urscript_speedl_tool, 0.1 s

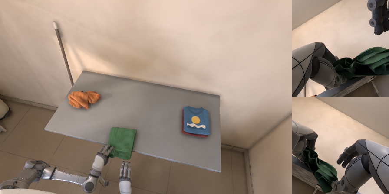R -112 1110 334, 5 18 98, 1 -98 18, 45, tips 14 20 134, 25 82 135, 6 82 135, -11 82 131. L -210 1095 441, 37 28 88, -11 96 -26, 4, tips 17 -40 134, 26 -60 137, 4 -60 137, -11 -52 131. Base. Camera 1104, 1 79 62, 100 -1 0

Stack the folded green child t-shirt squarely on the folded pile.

speedl(in_tool([0.000, 0.000, 0.000, 0.00, 0.00, 0.00]), a=5) # right
rq_move(97) # right
set_thumb([-0.005, -0.031, -0.010]) # right
set_index([0.000, 0.033, 0.000]) # right
set_middle([0.000, 0.037, 0.000]) # right
set_ring([0.000, 0.032, 0.000]) # right
speedl(in_tool([0.000, 0.000, 0.000, 0.00, 0.00, 0.00]), a=5) # left
rq_move(255) # left
set_thumb([0.000, 0.000, 0.000]) # left
set_index([0.000, 0.000, 0.000]) # left
set_middle([0.000, 0.000, 0.000]) # left
set_ring([0.000, 0.000, 0.000]) # left
set_base([0.000, 0.000, 0.00])
